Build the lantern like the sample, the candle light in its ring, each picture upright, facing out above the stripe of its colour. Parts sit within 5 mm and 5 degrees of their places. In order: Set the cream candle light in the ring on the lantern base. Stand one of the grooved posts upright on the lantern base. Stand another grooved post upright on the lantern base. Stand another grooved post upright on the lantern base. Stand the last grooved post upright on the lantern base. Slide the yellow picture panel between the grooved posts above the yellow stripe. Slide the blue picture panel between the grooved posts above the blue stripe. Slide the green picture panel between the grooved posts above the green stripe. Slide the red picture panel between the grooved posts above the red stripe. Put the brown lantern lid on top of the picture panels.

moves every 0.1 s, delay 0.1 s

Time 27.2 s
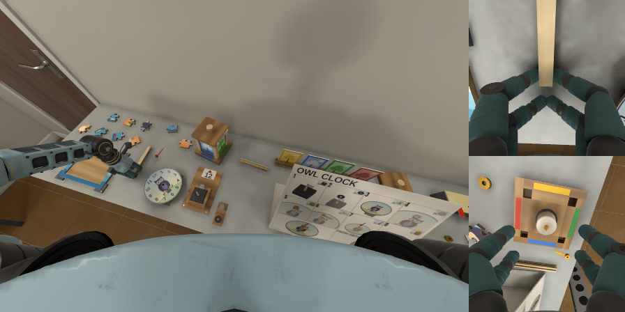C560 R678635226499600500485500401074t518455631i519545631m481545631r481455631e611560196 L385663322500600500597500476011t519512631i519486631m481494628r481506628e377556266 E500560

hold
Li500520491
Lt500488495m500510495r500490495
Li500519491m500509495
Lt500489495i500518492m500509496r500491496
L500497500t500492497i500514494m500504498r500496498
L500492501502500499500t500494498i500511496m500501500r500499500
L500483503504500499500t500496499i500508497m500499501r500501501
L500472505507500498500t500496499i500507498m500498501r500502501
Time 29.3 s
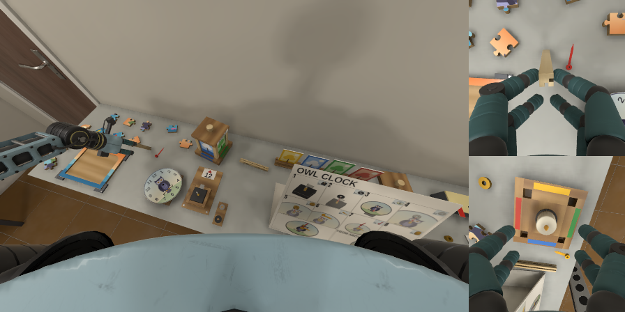C560 R678635226499600500485500401074t518455631i519545631m481545631r481455631e611560196 L389637340510591541597500476013t519514632i519485631m481488630r481512630e372551251 E500560

hold
hold
R498496503 L500497500t500495498i500508497m500504498r500496498
R495491507 L500494500t500492496i500514495m500510496r500490496
R490482515 L500486500t500488495i500519492m500514494r500486494
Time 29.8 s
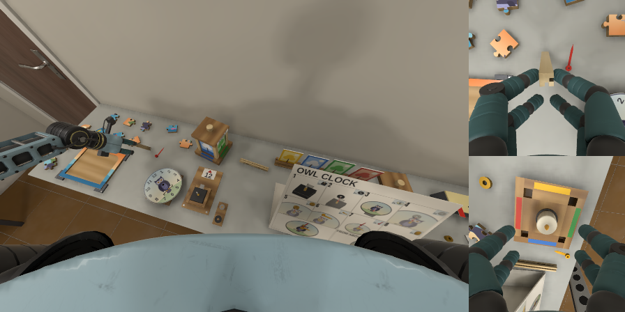C560 R678634227499600500485500401074t518455631i519545631m481545631r481455631e611559196 L389637340510591541597500476012t519513631i519485631m481489630r481511630e372551251 E500560

R485473522 L501479499t500488495i500520491m500512494r500488494
R480464530 L505469499498497499500m500510495
R476458536500500500500 L511461500496495499500i500519492m500509496r500491496
R474455539e500486498 L520455501494491499500
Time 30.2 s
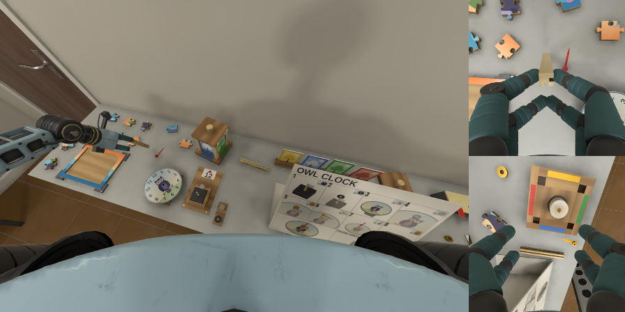C560 R673625235500600500485500401074t518455631i519545631m481545631r481455631e610555194 L391629340509591540598500478010t519512631i519486631m481494628r481506628e372551249 E500560

R474453540e502488501 L527452501492488499500i500518492
R474453540e504490504 L533450501490485499500
R474453541e506492507 L536450501488483499500
R472455541e509494511 L538450501488483499500
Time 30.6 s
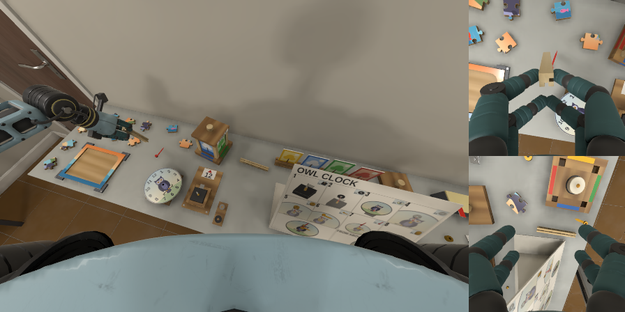C560 R664608249501600500485500401074t518455631i519545631m481545631r481455631e610550194 L400612340505594533600497493010t519512631i519486631m481494628r481506628e372549250 E500560

R471457541 L539450501487483499500t500490496i500517493m500508496r500493496
R466464539 L539450501487482499500
R461471538 L539450501487482498500
R453481536e509499513 L538451500488482498500
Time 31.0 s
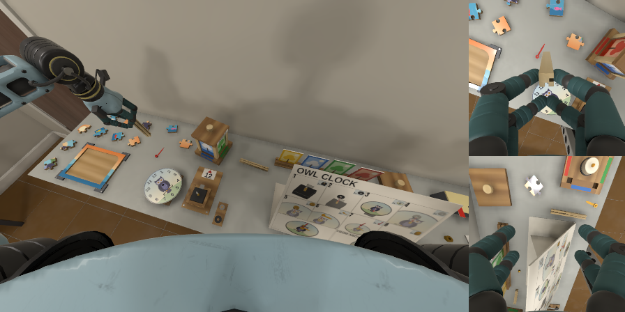C560 R653594263500600500485500401074t518455631i519545631m481545631r481455631e613548197 L413595340500598519599497514011t519513631i519486631m481494628r481506628e375544261 E500560

R448488535e509502513 L538452500489483498500
R444493534e511502516 L534456499490485499500
R442496534e512501520 L528463499491488499500
R441497534 L520473499493491499500
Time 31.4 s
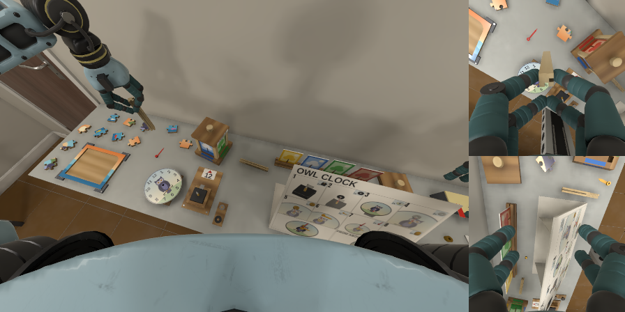C560 R635590276501600500485500401074t518455631i519545631m481545631r481455631e616548202 L426579340500600506594498534011t519513631i519486631m481494628r481506628e382536274 E500560

R441497534 L512483500495494499500
R441496534 L506492499
R440496534 Lt500489496i500518492r500492496
R440497535 L500499499
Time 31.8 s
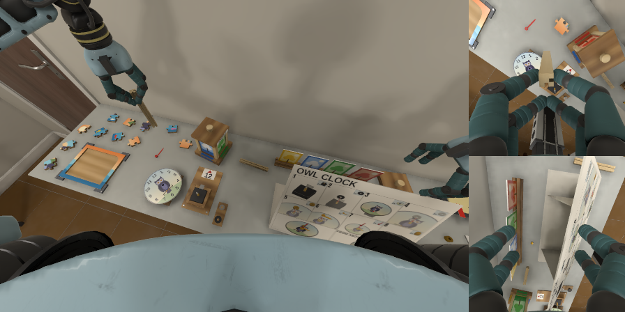C560 R615589288501600500485500401074t518455631i519545631m481545631r481455631e621547211 L430573340500600500591500541011t519513631i519486631m481494628r481506628e386533279 E500560

R441497535
R441497535
R441497534
R441497534
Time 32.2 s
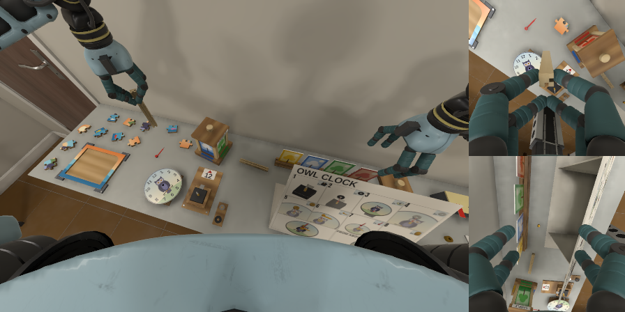C560 R595588300501600499485500401074t518455631i519545631m481545631r481455631e626546229 L431573340500600500591500541011t519512631i519486631m481494628r481506628e386533279 E500560

R441497534
R441496535e486500571 Lt500490496i500517493m500507497r500493497e500500500
R440496535e480498569
R441496535
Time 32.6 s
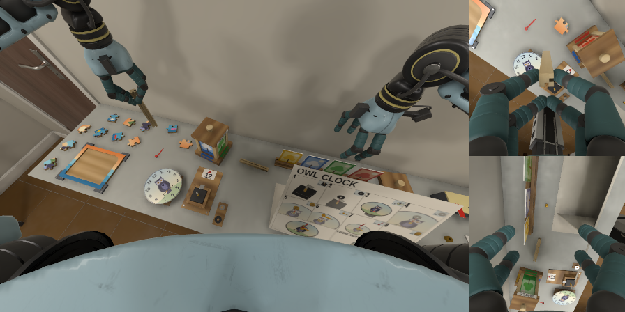C560 R575587313500600499485499401074t518455631i519545631m481545631r481455631e624547253 L430573340500600500591500541011t519513631i519486631m481494628r481506628e386533279 E500560

R441498533501501500500
R442503530
R443510526
R445521519501500501500
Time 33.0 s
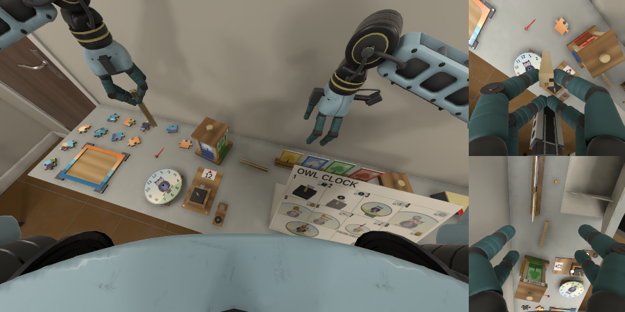C560 R555588324501600499484499401074t518455631i519545631m481545631r481455631e615546275 L431573340500600500591500541011t519513631i519486631m481494628r481506628e386533278 E500560

R447530513
R448538508 L500499498
R449542505e465514528
R450545504e463514526
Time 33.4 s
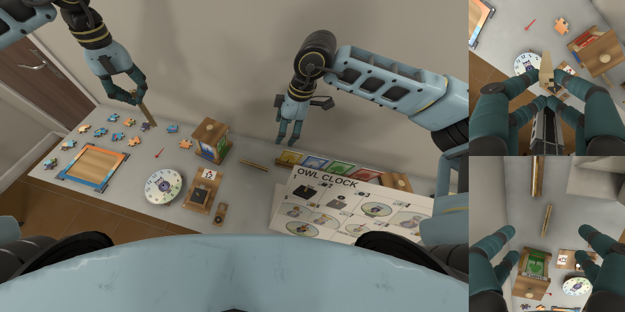C560 R537598329501600499484499401074t518455631i519545631m481545631r481455631e603549288 L430573339500600500591500541011t519513631i519486631m481494628r481506628e386533278 E500560

R450545503e461517524 Le501497500
R450545504
R451545503
R455547503
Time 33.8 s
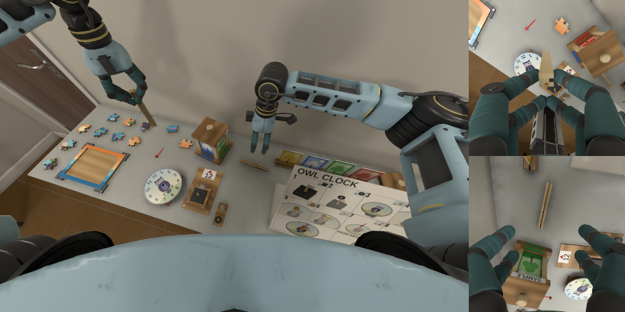C560 R519614331501600499484499401074t518455631i519545631m481545631r481455631e590555297 L430573339500600500591500541011t519513631i519486631m481494628r481506628e387532278 E500560

R461549502
R472548502
R482545501
R492536500
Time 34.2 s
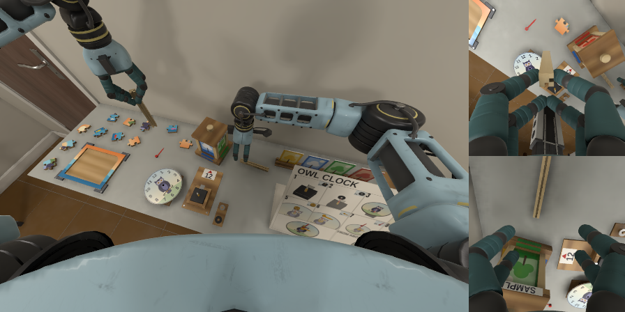C560 R506631332501600499484499401074t518455631i519545631m481545631r481455631e577563301 L430573339500600500591500541011t519513631i519486631m481494628r481506628e387532278 E500560

R497526499
R500514500
hold
R501501500
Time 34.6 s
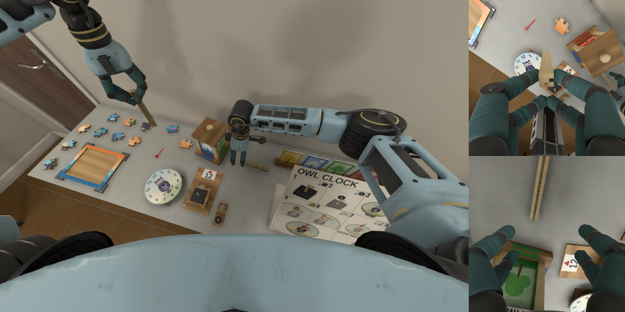C560 R505639332500600500484500401074t518455631i519545631m481545631r481455631e573568301 L430573339500600500591500541011t519513631i519486631m481494628r481506628e387532278 E500560

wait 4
R502499499 L502499498
hold
R502499499
hold
hold
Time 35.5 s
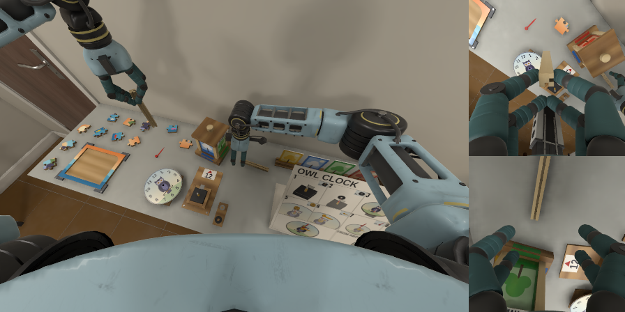C560 R505639332500600500484500401074t518455631i519545631m481545631r481455631e573568301 L431573339500600500591500541011t519513631i519486631m481494628r481506628e387532278 E500560

R502506498 L501499498
R502513496500501500500
R502522496
R502529496
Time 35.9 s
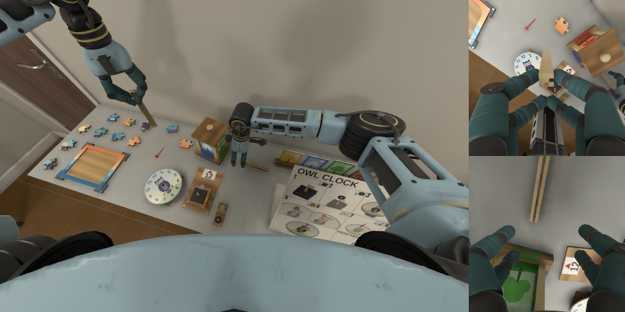C560 R505642332500600500484500401074t518455631i519545631m481545631r481455631e573569300 L431573339500600500591500541011t519513631i519486631m481494628r481506628e387532278 E500560

R501534497
R501535498
R501534499
R501532499
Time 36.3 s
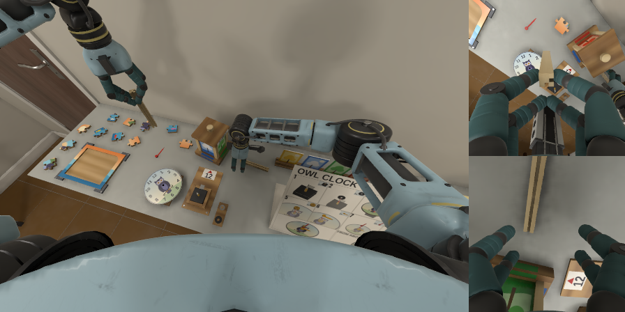C560 R505654331500600499483499401074t518455631i519545631m481545631r481455631e571574299 L431573339500600500591500541011t519513631i519486631m481494628r481506628e387532278 E500560

R501525499
R501517499
R501508499
hold
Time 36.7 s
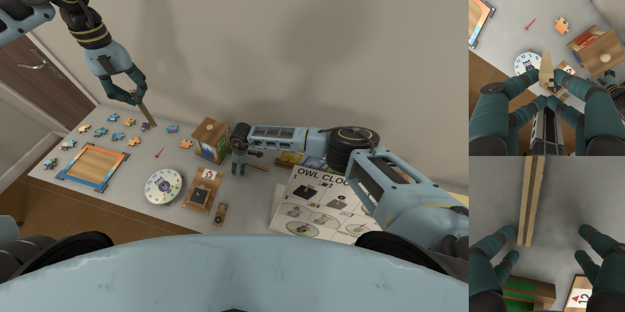C560 R505662331500600500483500401074t518455631i519545631m481545631r481455631e568578298 L431573339500600500591500541011t519513631i519486631m481494628r481506628e387532278 E500560

hold
hold
Rt500506500i500493500m500493500r500506500
Rt500512500i500487500m500487500r500513500
Rt500512500m500487500
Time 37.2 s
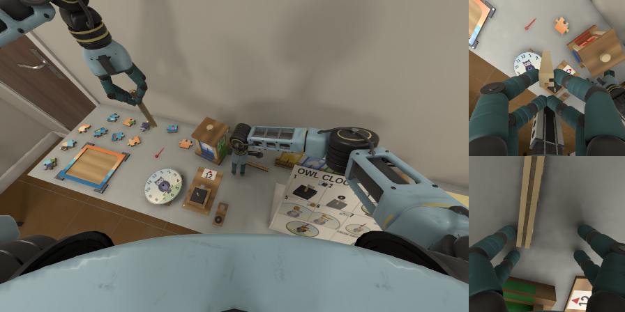C560 R506663331500600500483500401068t518458631i519542631m481542631r481457631e568578298 L431573339500600500591500541011t519513631i519486631m481494628r481506628e387532278 E500560

Rt500512500i500488500m500488500r500512500
Rt500512500i500488500m500488500r500512500
Rt500512500i500488500m500488500r500512500
Rt500512500i500488500m500488500r500512500
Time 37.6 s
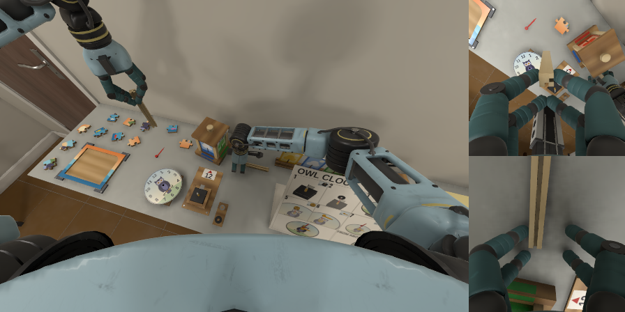C560 R506663331500600500483500401037t518474631i519528631m481527631r481472631e568578298 L431573339500600500591500541011t519513631i519486631m481494628r481506628e387532278 E500560

Rt500512500i500488500m500488500r500512500
Rt500505500i500489500m500489500r500512500
Rt500506500i500495500m500495500r500505500
Rt500501500i500499500r500502500
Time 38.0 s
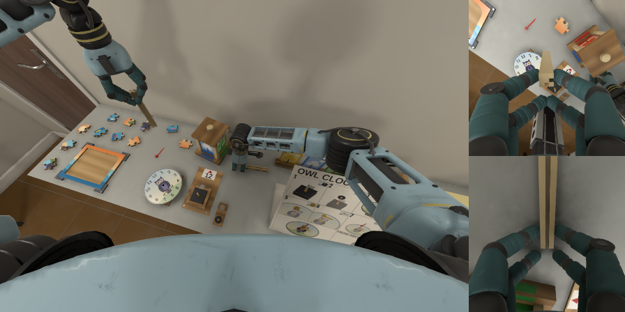C560 R506663331500600500483500401014t518485631i519515631m481514631r481486631e568578298 L431573339500600500591500541011t519513631i519486631m481494628r481506628e387532278 E500560

Rt500507497i500492497m500493497r500507497
Rt500511494i500483492m500486493r500515493
Rt500513494i500479490m500483491r500517491
Rm500488494
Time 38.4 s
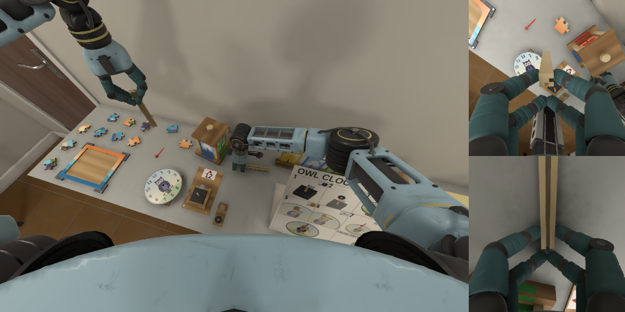C560 R506663331500600500483500401010t518488630i519514631m481506628r481494628e568578298 L431573339500600500591500541011t519513631i519486631m481494628r481506628e387532278 E500560

Rt500513495i500479490m500488494r500512494
Ri500478490r500512494
hold
hold
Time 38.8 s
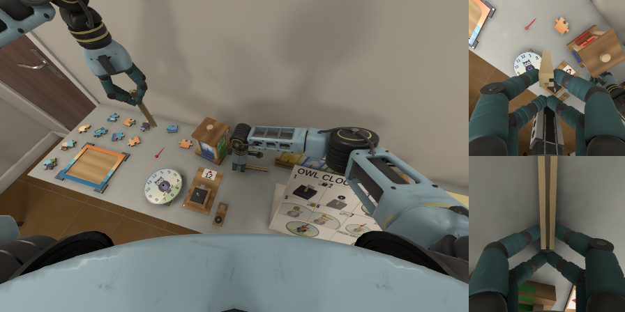C560 R506663331500600500483500401010t518488630i519514631m481506627r481494628e568578298 L431573339500600500591500541011t519513631i519486631m481494628r481506628e387532278 E500560

R502494499500500499500t500509496i500484493m500493497r500507497 Lt500491497i500517492
R504487498500500497500t500507498i500488495m500497499r500503499
R507476498499500494500t500505499i500491497m500500501r500501500
R511467497499500492500t500503499i500493498m500502501r500498501
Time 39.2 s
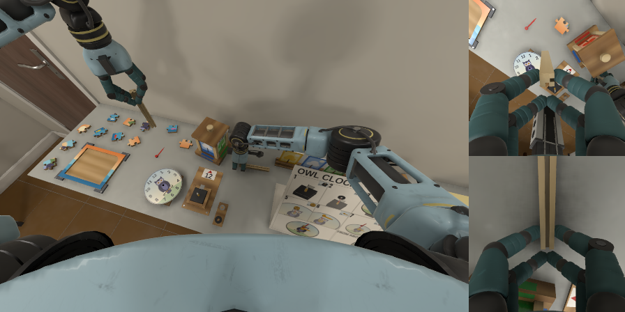C560 R506660331502600500483500401011t518487631i519514631m481506628r481494628e568578298 L431573339500600500591500541011t519513631i519486631m481494628r481506628e387532278 E500560

R517461497498500488500i500495498m500503501r500497501
R523461496498500486500t500503499i500496499m500503501r500496501 Li500516493m500506497r500494497
R529465495497500483500t500502499i500497499m500503501
R533469494497500482500i500497499m500503501r500497501 Li500515493
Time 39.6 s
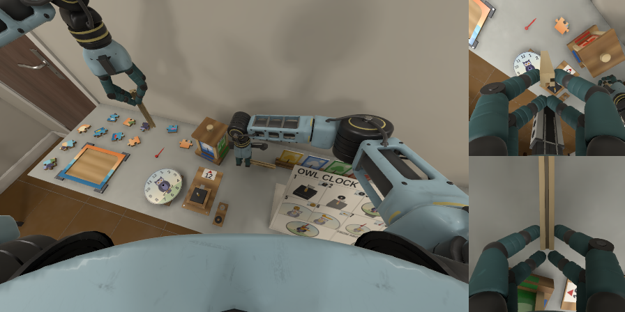C560 R512647330516599498483501401012t518486631i519515631m481509629r481490629e570571300 L431573339500600500591500541011t519513631i519487630m481494628r481506628e387532278 E500560

R535475493496500482500t500501500i500497499m500503501r500497501
R535479494497500483500
R530485495497500486500i500498499
R522490496498500490500m500501500
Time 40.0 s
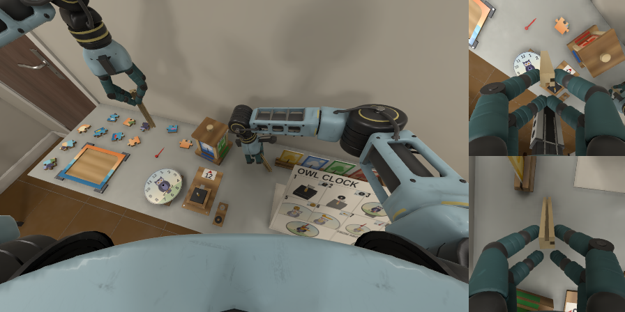C560 R524639328535593495484500401013t518486631i519515631m481512630r481488630e572566302 L431573339500600500591500541011t519513631i519487630m481494628r481506628e387532278 E500560

R513495497499500494500
Rm500501500r500499500
hold
hold
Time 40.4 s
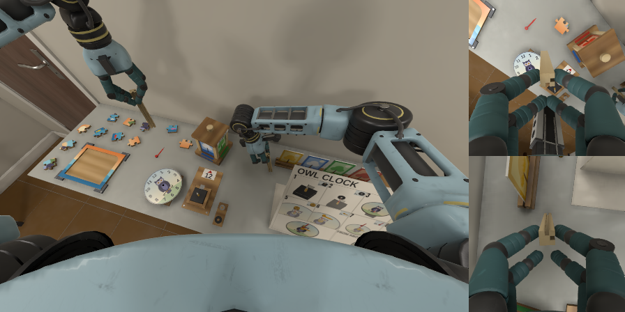C560 R529637327542591493484500401013t518486631i519515631m481513630r481487630e573564302 L431573339500600500591500541011t519513631i519487630m481494628r481506628e387532278 E500560

R501497499t500502499i500496499m500498500r500502500
R501493499t500507497i500489496m500492497r500508497
R503485499500497501500t500512495i500482492m500484493r500516493
R505476498499492502500t500514494i500478489m500482491r500518491
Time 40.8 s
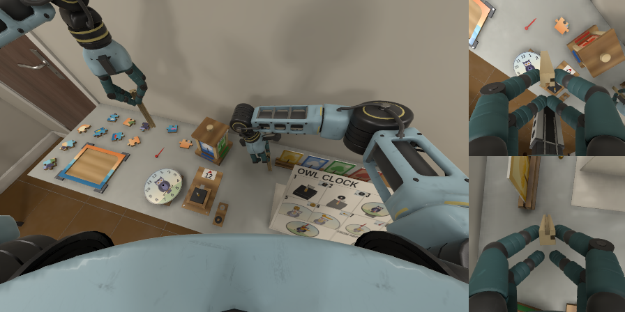C560 R529636327542591493484500401011t518487631i519514631m481509629r481491629e573564302 L431573339500600500591500541011t519513631i519487630m481494628r481506628e387532278 E500560

R509466497499484504500e520477499
R512458496499477505500t500514494i500478489
R516451495499470507500i500478490
R519446495498465508500
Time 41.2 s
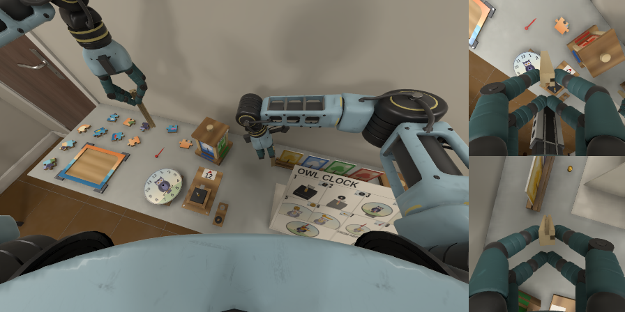C560 R531624327538593501504499400010t518487630i519514630m481505628r481494628e580557301 L431573339501600500591500541011t519513631i519487630m481494628r481506628e387532278 E500560

R520444495497462508500
R521443495496461508500
R520444495495461507500
R520444496494461507500 L501499499
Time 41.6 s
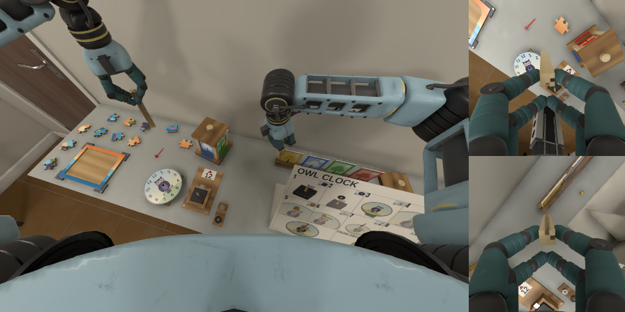C560 R538604326525596513548499412010t518487630i519514631m481505628r481494628e594547295 L431573339501600500591500541011t519513631i519487630m481494628r481506628e386532278 E500560

R520444496493461507500
R520443496493461506500
R520443496492461505500i500479490m500488494r500512494
R520443497492461504500
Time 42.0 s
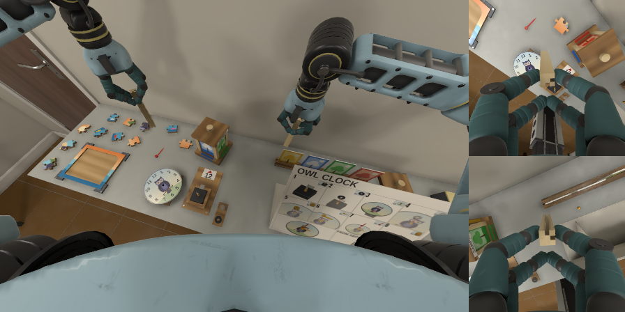C560 R544585325510599514583499444010t518487630i519514631m481505628r481494628e606540285 L431573339500600500591500541011t519513631i519487630m481494628r481506628e386532278 E500560

R519444497491461503500
R519445497491461502500e503483492
R517450497491465501500e499479495
R515456497492469501500e497476495
